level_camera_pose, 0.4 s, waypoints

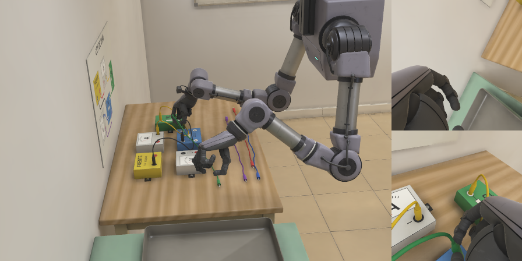R -118 847 1872, -15 93 -34, -51 22 83, 0, tips 14 35 108, 22 55 110, 5 45 63, -12 43 56, -28 40 51. L -3 713 1217, -19 90 -38, 97 12 -21, 10, tips 15 -29 108, 22 -64 109, 5 -44 74, -11 -40 66, -27 -38 59. Base. Camera 918, -2 42 91, 100 6 0
R470712718485593466449522583000t500500500i500500500m500500500r500500500l500500500 L499678554481590462597512479010t500500500i500500500m500500500r500500500l500500500 B500500500

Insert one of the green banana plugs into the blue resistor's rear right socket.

R472711719465581453437517576000t504515493i499485490l500499501 L499678554481590462597512479011t499501500i500499500m500500499r500500499l500501500
